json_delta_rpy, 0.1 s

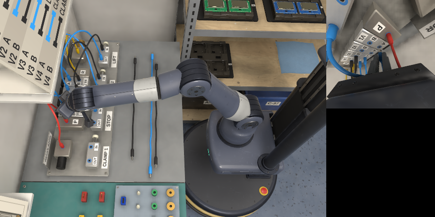R 747 3 92, 51 -33 -79, 54 84 0, 12. Base. Camera 426 545 1073, -4 -48 -88, -100 1 4

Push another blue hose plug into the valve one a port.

{"arm": {"position": {"x": 1.0, "y": -0.2, "z": -0.5}, "rotation": {"roll": 0.1, "pitch": 0.1, "yaw": 0.4}, "grip": 0.00}}
